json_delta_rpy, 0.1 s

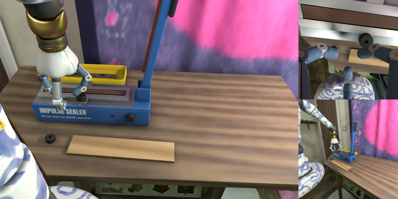R 411 120 106, 1 1 -100, -25 -97 -1, 37, tips 0 -27 133, 23 13 132, -23 13 133. Base. Camera -34 -162 527, 75 12 -65, 18 -98 3

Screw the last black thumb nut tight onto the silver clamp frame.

{"arm": {"position": {"x": -5.4, "y": 2.7, "z": -2.9}, "rotation": {"roll": 0.0, "pitch": -0.1, "yaw": 11.0}, "grip": 0.27}}
